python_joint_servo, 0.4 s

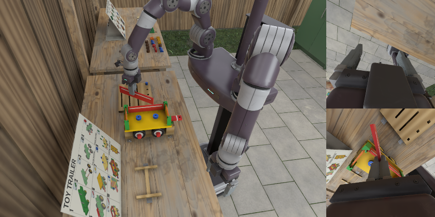R joints -3 19 44 83 -1 34 -125, 451 -169 995, 1 -1 -100, -77 -64 1, 5. L joints 41 37 5 121 -1 17 -40, 319 412 981, 0 0 -100, 1 -100 0, 94. Torso joints 808. Base. Camera 673 668 1693, -31 -65 -69, -91 41 3
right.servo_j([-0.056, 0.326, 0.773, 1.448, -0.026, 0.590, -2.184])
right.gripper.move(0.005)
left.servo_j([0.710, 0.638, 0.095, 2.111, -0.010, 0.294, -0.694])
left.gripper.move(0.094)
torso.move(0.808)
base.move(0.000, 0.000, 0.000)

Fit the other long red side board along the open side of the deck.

right.servo_j([-0.338, 0.405, 0.727, 1.374, 0.000, 0.639, -2.419])
right.gripper.move(0.000)
left.servo_j([0.711, 0.638, 0.095, 2.111, -0.007, 0.294, -0.696])
